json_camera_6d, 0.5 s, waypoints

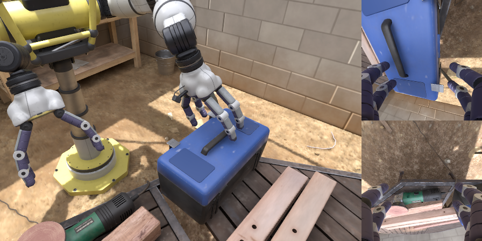R -373 125 781, 33 90 28, 80 -42 42, 193, tips 29 -109 235, 29 109 234, -29 109 235, -29 -109 235. L 128 7 900, 39 77 51, -59 -22 78, 174, tips 30 93 235, 29 -106 234, -29 -91 235, -29 94 234. Camera 749, 1 -79 -62
{"right": {"position": [-0.373, 0.125, 0.781], "rotation": [-0.499, -0.092, 0.861, 0.803, -0.423, 0.420], "gripper": 0.193, "thumb": [0.029, -0.109, 0.235], "index": [0.029, 0.109, 0.234], "middle": [-0.029, 0.109, 0.235], "ring": [-0.029, -0.109, 0.235]}, "left": {"position": [0.128, 0.007, 0.900], "rotation": [-0.708, 0.604, -0.366, -0.591, -0.222, 0.775], "gripper": 0.174, "thumb": [0.030, 0.093, 0.235], "index": [0.029, -0.106, 0.234], "middle": [-0.029, -0.091, 0.235], "ring": [-0.029, 0.094, 0.234]}}

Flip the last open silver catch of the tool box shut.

{"right": {"position": [-0.374, 0.124, 0.781], "rotation": [-0.500, -0.092, 0.861, 0.803, -0.422, 0.421], "gripper": 0.192, "thumb": [0.029, -0.108, 0.235], "index": [0.029, 0.109, 0.235], "middle": [-0.029, 0.108, 0.235], "ring": [-0.029, -0.108, 0.235]}, "left": {"position": [0.098, -0.056, 0.888], "rotation": [-0.731, 0.539, -0.419, -0.547, -0.095, 0.831], "gripper": 0.202, "thumb": [0.030, 0.117, 0.234], "index": [0.029, -0.117, 0.235], "middle": [-0.029, -0.116, 0.235], "ring": [-0.029, 0.116, 0.235]}}
